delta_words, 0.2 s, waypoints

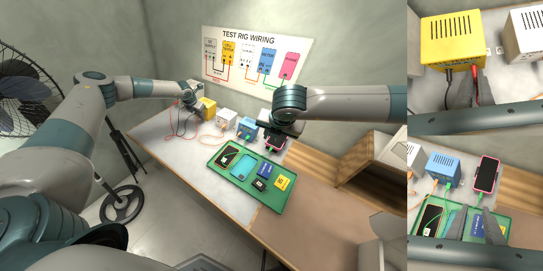R 270 412 419, 26 86 43, 86 0 -52, 32. L -9 548 745, 32 86 39, 77 0 -63, 11. Base. Head 23 44. Camera 1447, 0 69 72, 100 0 0

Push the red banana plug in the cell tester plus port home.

R right 0 L right 0 tipaway 1 close 11 B500500500
